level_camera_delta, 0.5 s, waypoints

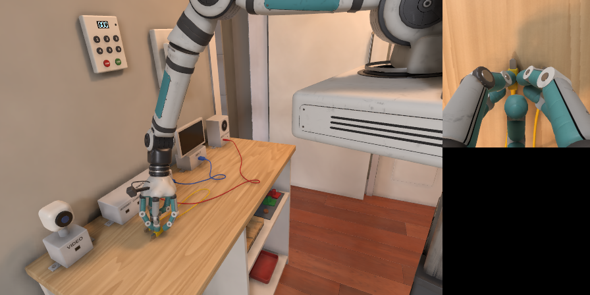R -230 488 593, -11 93 -34, -10 33 94, 19, tips 0 -14 147, 14 -4 146, 10 14 145, 13 -17 94, -21 -7 147. Base. Camera 512, -3 39 92, 100 9 0

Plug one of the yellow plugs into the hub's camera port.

R506500496515500525509t500500500i500500500m505508503r500500500l499501500 B500500500
